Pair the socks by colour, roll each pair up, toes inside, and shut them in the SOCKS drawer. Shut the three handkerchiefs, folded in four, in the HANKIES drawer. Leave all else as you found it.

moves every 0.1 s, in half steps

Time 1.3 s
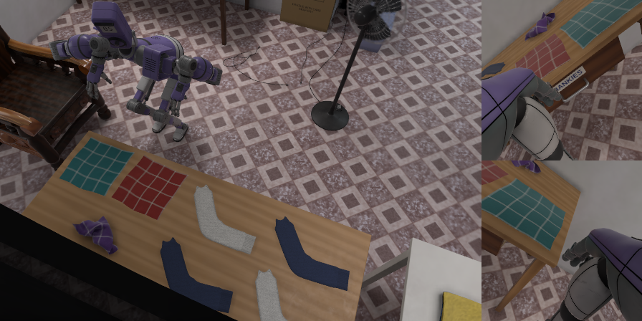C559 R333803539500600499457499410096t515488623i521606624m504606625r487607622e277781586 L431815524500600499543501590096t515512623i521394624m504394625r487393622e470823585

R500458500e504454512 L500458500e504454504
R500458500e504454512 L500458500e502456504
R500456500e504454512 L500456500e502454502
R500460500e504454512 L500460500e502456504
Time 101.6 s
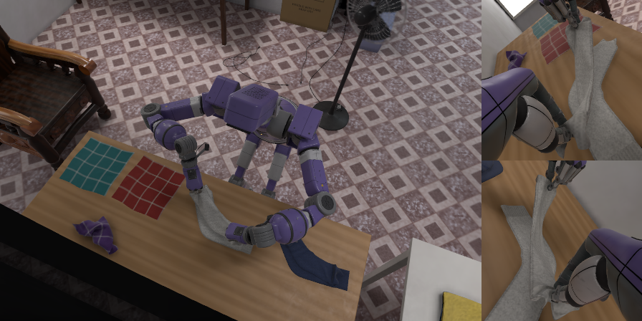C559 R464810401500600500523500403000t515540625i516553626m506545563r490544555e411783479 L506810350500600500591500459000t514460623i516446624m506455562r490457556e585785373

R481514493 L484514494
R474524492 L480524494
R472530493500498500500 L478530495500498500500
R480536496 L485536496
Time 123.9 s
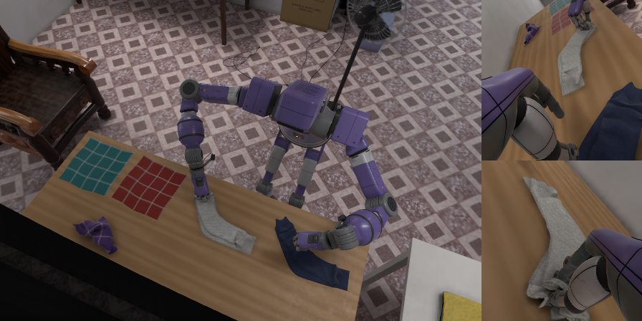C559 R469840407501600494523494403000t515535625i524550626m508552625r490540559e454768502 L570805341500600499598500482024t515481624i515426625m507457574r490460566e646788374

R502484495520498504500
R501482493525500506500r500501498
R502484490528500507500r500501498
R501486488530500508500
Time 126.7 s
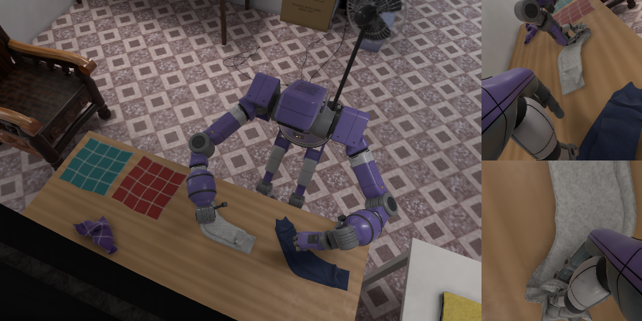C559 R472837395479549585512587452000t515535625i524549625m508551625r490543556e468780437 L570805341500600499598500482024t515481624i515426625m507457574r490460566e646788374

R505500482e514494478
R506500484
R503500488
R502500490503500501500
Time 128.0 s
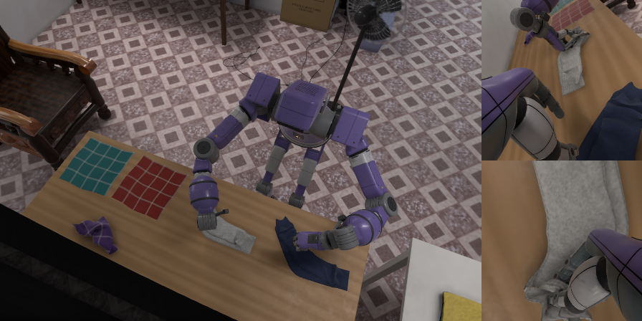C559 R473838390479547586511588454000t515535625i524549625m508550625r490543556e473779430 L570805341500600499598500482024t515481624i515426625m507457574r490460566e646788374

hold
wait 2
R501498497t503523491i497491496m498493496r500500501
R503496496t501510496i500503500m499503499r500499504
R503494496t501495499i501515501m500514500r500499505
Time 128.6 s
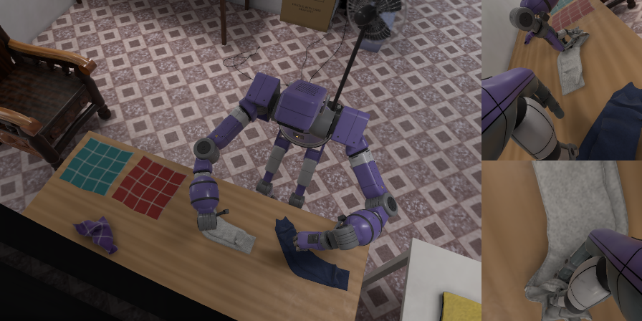C559 R473838389479547585511588454001t515536625i524551626m507552625r490542557e474779430 L570805341500600499598500482024t515481624i515426625m507457574r490460566e646788374

R500494496t500489500i501517501m499517501r500497507
R500496496t500486500i500518499m499517501r500498507
R502498495t500492500i499508499m498515501
R502498495t500498500m499514501
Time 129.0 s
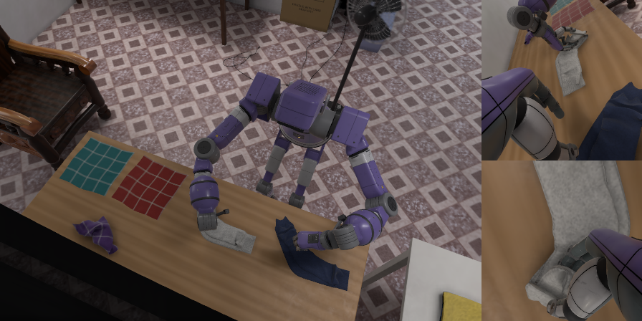C559 R474836388479548585511588454027t515524624i524570625m506564624r490540566e474778429 L570805341500600499598500482024t515481624i515426625m507457574r490460566e646788374

R500498496i500499500m499513501
Rm500512502
hold
Rm500510502
hold
Rm501509502
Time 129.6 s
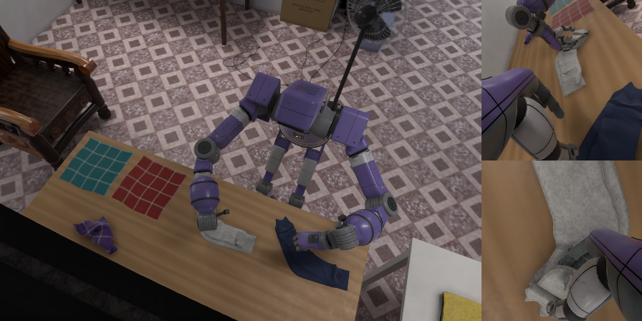C559 R474835388479548585511588454029t515524624i524569625m505569624r490540566e474778429 L570805341500600499598500482024t515481624i515426625m507457574r490460566e646788374

R500504496t500497500i500504500m501513502
R505498482t500491500i500509500m501520501
R511492466500500500500t500489500i500511500m500524500
R511486457497500499500m500523500
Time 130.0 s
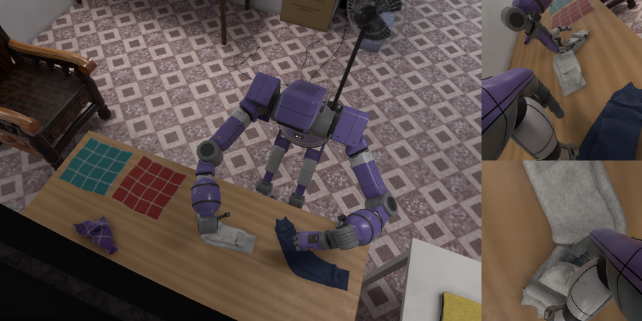C559 R475833383479548585511588453049t515515624i524578625m506580625r490540566e478777425 L570805341500600499598500482024t515481624i515426625m507457574r490460566e646788374

R509482463495500498500m500518500
R503476479485500496500
R500470496475500494500m500505500
R498464505472500491500m500494500
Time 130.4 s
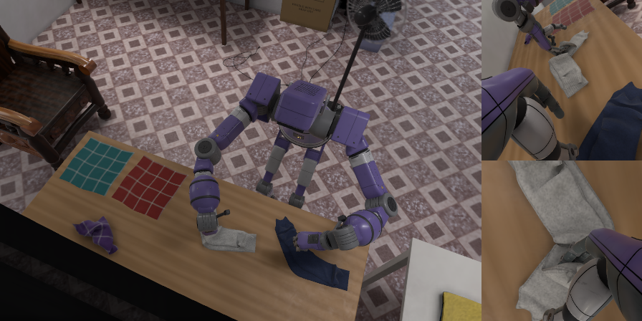C559 R476828379481560578514580442059t515513624i524580625m506595625r490540566e476774426 L570805341500600499598500482024t515481624i515426625m507457574r490460566e646788374

R497466508472500491500m500488500
R497470508470500492500m500488500
R497474508470500492500m500492500
R498482510472502491500
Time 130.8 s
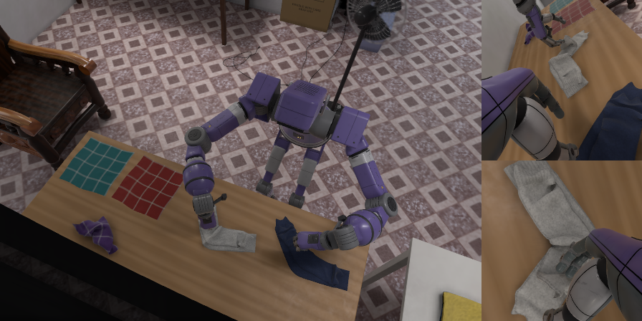C559 R475822380485577561519563425053t515513624i524580625m506581625r490540566e465773439 L570805341500600499598500482024t515481624i515426625m507457574r490460566e646788374

R498490510472502491500e467498556
R497494512472500491500
R497498512472500491500
R495498513470500492500
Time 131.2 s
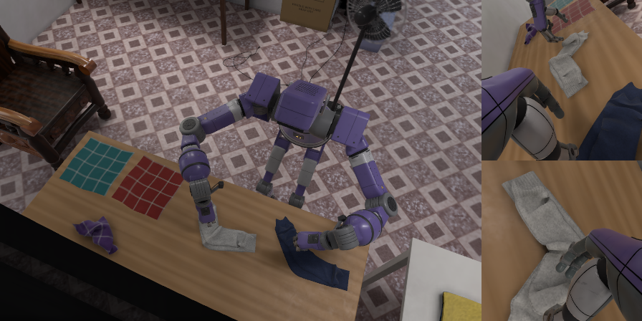C559 R475821382490590543522544413053t515513624i524580625m506580625r490540566e458773452 L570805341500600499598500482024t515481624i515426625m507457574r490460566e646788374

R496498515470500492500
R497498517472500491500
R495500518472500491500
R493500519472500491500
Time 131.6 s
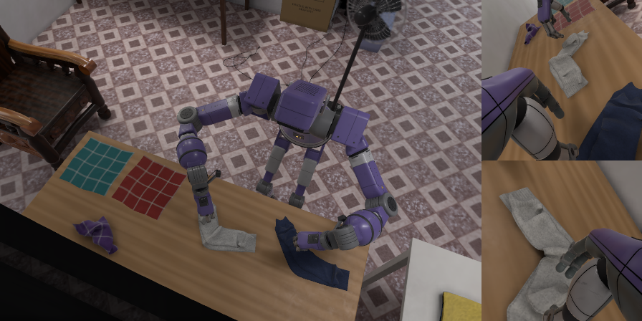C559 R474821385495598521524522405053t515513624i524580625m506580625r490540566e454775467 L570805341500600499598500482024t515481624i515426625m507457574r490460566e646788374

R494500520472500491500
R495500522470500492500
R495500522471500494500
R494502520472502491500
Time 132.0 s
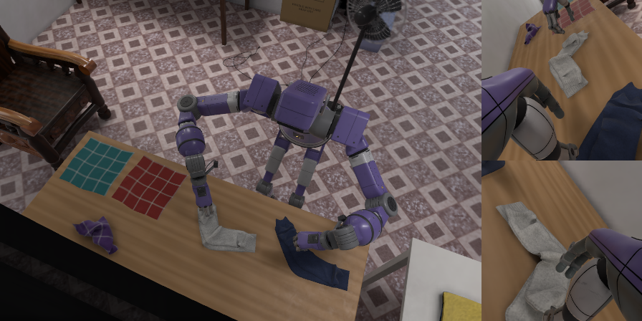C559 R473821389500600499524499403052t515513624i524580625m506580625r490540566e452774483 L570805341500600499598500482024t515481624i515426625m507457574r490460566e646788374

R493502523472500491500
R493500523472500493500
R494500520477500493500
R496502515482500495500
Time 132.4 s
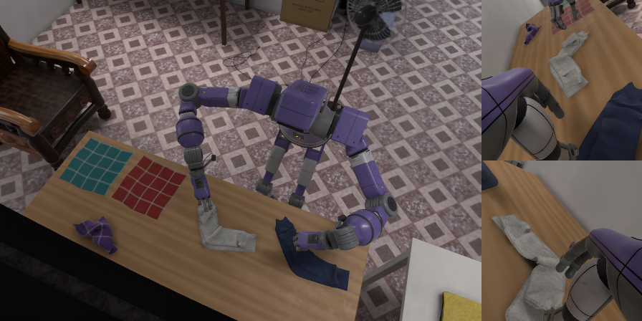C559 R472821393505598480523479405052t515513624i524580625m506580625r490540566e453770497 L570805341500600499598500482024t515481624i515426625m507457574r490460566e646788374

R498502510487500495500
R499502507492500497500
R499500503
R500500500
hold
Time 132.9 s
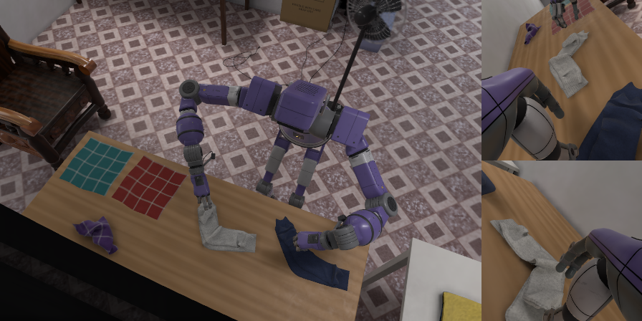C559 R472821394507597475523474406052t515513624i524580625m506580625r490540566e454768500 L570805341500600499598500482024t515481624i515426625m507457574r490460566e646788374

hold
R499502498503494501500
R497502495503488501500
R496502491501480502500
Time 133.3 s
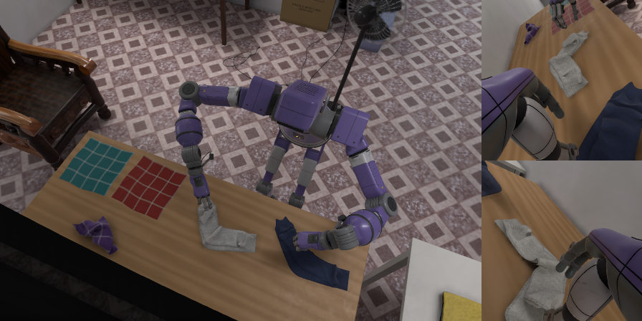C559 R472822393508597477529475408052t515513624i524580625m506580625r490540566e453769499 L570805341500600499598500482024t515481624i515426625m507457574r490460566e646788374

R495504489501474502500
R494506487504470503500
R493506486504468503500
R493504486504466503500
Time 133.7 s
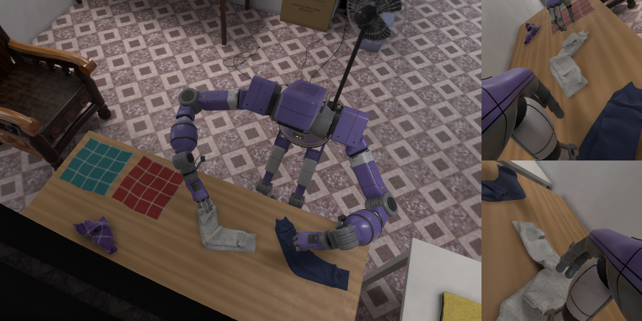C559 R471823390511597481550478417052t515513624i524580625m506580625r490540566e453773493 L570805341500600499598500482024t515481624i515426625m507457574r490460566e646788374

R493506486504466503500e498518450
R493506486504466503500
R493506486504466503500
R494504487504468503500
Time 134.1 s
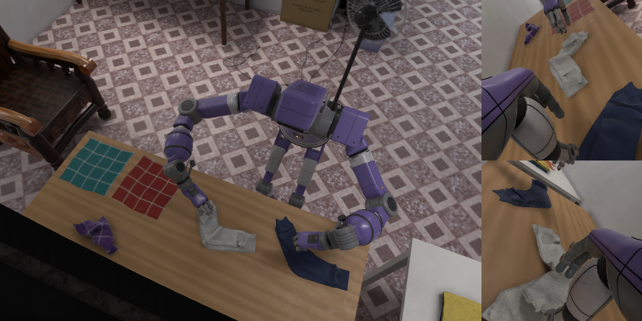C559 R469824387514598486571480432052t515513624i524580625m506580625r490540566e453778482 L570805341500600499598500482024t515481624i515426625m507457574r490460566e646788374

R495504489504472503500
R496504491504478503500
R498502492503486501500
R501500497501494502500
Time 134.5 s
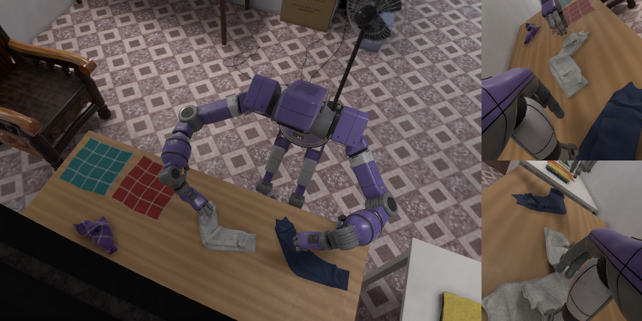C559 R469825386514598490580482443052t515513624i524580625m506580625r490540566e454780473 L570805341500600499598500482024t515481624i515426625m507457574r490460566e646788374

R500500500501498502500
hold
hold
R502502508500506500500t500502500i500497500m500497500
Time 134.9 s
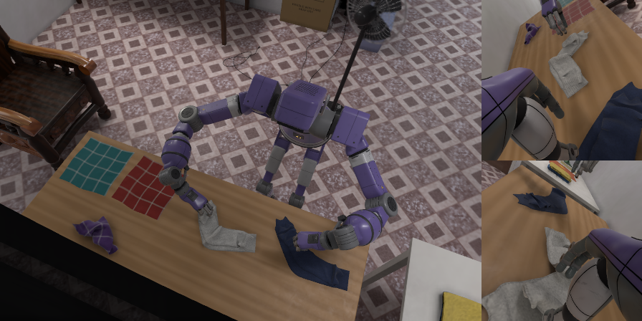C559 R469825386514599490580483443052t515513624i524580625m506580625r490540566e454780473 L570805341500600499598500482024t515481624i515426625m507457574r490460566e646788374

R503502516501512502500t500508500i500492500m500492500
R503500525504518503500t500501500i500499500m500499500
R507502532504524503500t501507499i500497499m500497499r500501499
R510506535504530503500t500501500i500498500m500498500r500501500
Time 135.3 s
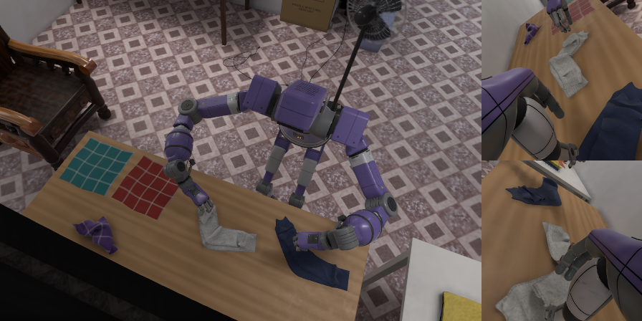C559 R470825392510599491571486430041t515519624i524575625m506575625r490540566e453777482 L570805341500600499598500482024t515481624i515426625m507457574r490460566e646788374

R508508536504532503500t500504500i500496500m500495500
R506508531504532503500t500503501i500497501
R506510526504532503500t500504500i500496500m500497500
R505510520504532503500t500507499m500497500r500500499
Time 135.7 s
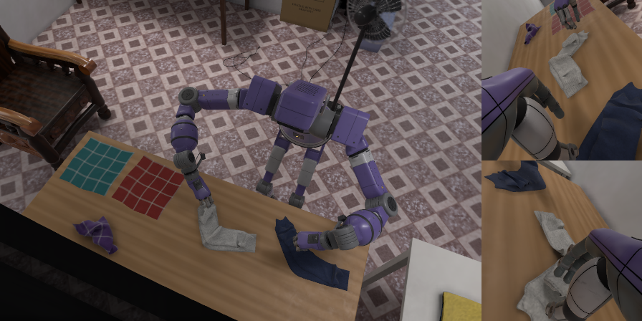C559 R471827398505600492551490415033t515523624i524571625m506571625r490541566e453772493 L570805341500600499598500482024t515481624i515426625m507457574r490460566e646788374

R502514514504532503500t500502500m500499500r500499500
R502520510505532502500t500505499i500497499m500498499
R503526505508532503500t500498500i500500501m500501500
R501534502510532502500i500501500m500501500
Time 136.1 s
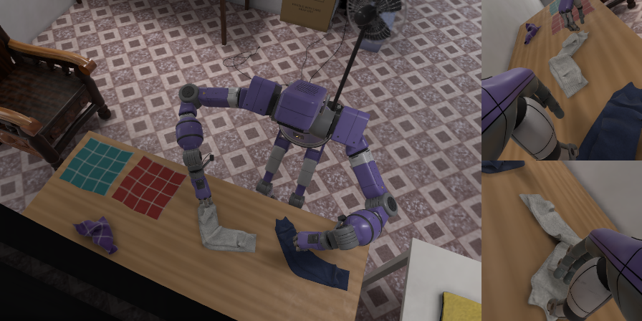C559 R471832400502600496529495405029t515526624i524569625m506570625r490540566e453770497 L570805341500600499598500482024t515481624i515426625m507457574r490460566e646788374

R500538500508530503500m500501501
R500536496505524502500
R502530490504516500500
R503522483503508501500e499512479
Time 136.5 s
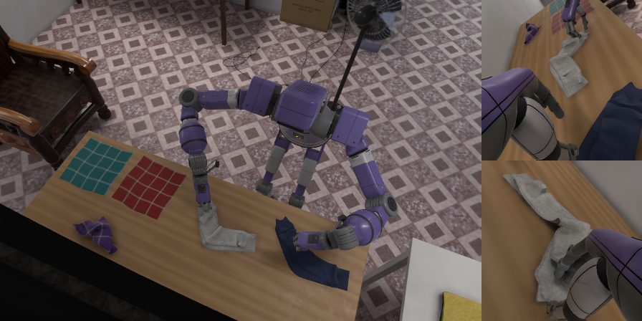C559 R471840399501600500514500401031t515524624i524570625m506570625r490540566e454774494 L570805341500600499598500482024t515481624i515426625m507457574r490460566e646788374

R503514479
R501506484
hold
hold
hold
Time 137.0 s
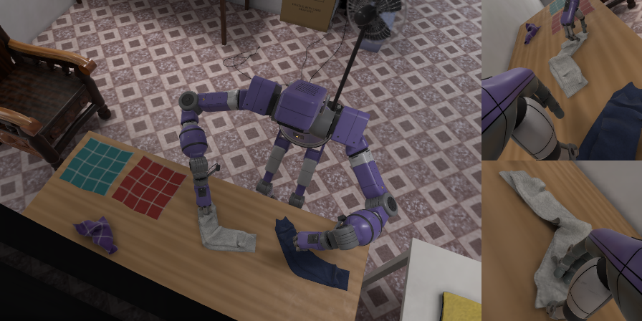C559 R472841396500600500514500401031t515524624i524570625m506570625r490540566e453776491 L570805341500600499598500482024t515481624i515426625m507457574r490460566e646788374

hold
R500502500
R500504500
R500504500
R500504500
hold
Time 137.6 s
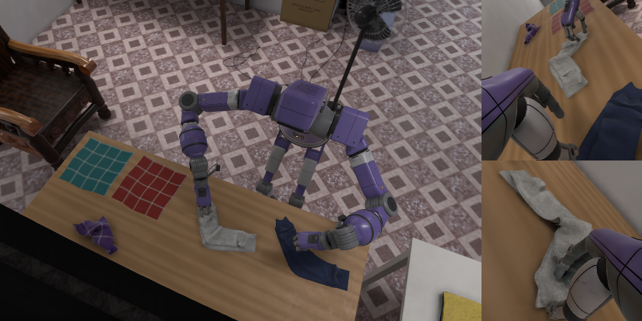C559 R472841396500600500514500401031t515524624i524570625m506570625r490540566e453776491 L570805341500600499598500482024t515481624i515426625m507457574r490460566e646788374

hold
Ri500500501
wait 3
R500504500t500504500i500494500m500495500
hold
R499504498i500494500m500495500
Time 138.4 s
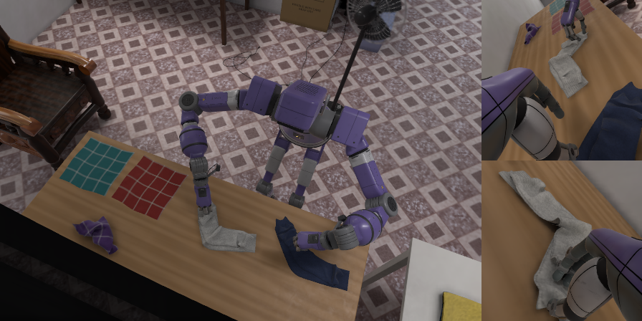C559 R472841396500600499514499401023t515527624i524565626m506565625r490540566e453776491 L570805341500600499598500482024t515481624i515426625m507457574r490460566e646788374

R501504497t500503500i500494499m500495500
R501504497t500503500i500494499m500495500
R499504498t500503500i500494500m500495500
R499504498t500503500m500495500
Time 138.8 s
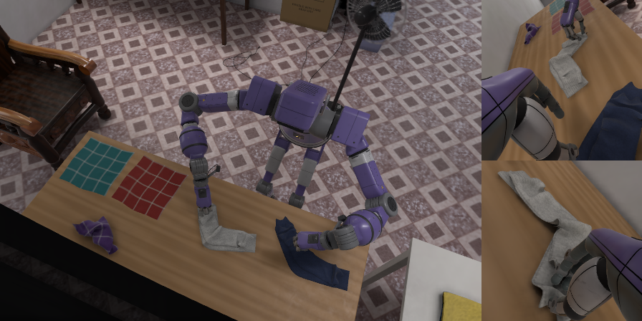C559 R472841395500600499514499401014t515530624i524558625m506559625r490540566e453776490 L570805341500600499598500482024t515481624i515426625m507457574r490460566e646788374

R501504497t500504500i500495500m500496500
R501504497i500494500m500495500
R499504498t500504500i500495500m500495500
R499504498t500504500i500494499m500495500
